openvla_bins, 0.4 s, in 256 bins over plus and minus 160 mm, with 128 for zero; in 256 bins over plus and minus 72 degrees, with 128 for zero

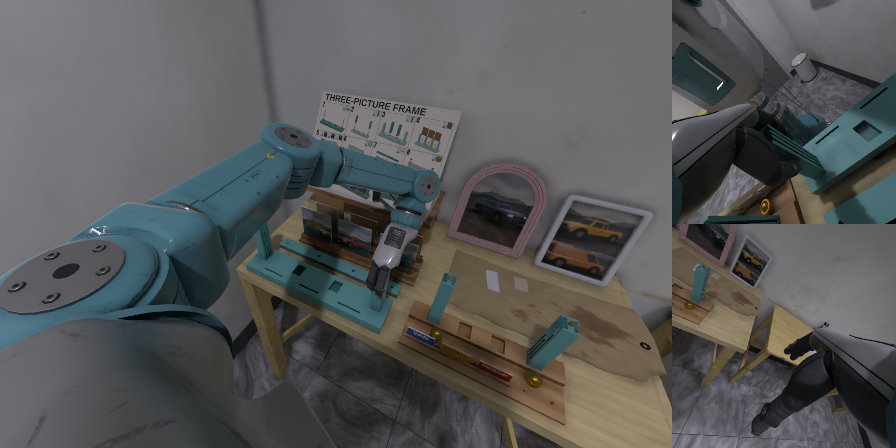R 468 333 102, 0 77 63, 77 -40 49, 96, tips 15 -12 123, 21 106 124, 4 106 125. L 102 126 609, -2 79 62, 46 -54 70, 28, tips 16 -28 123, 26 -71 125, 5 -71 124. Base. Head 51 39. Camera 605, 0 -77 -63

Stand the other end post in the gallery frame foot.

128 128 128 128 128 128 255 128 128 128 128 128 128 128 128 128 128 134 133 128 128 128 35 128 128 128 128 128 128 128 128 128 128 128 128 128 128
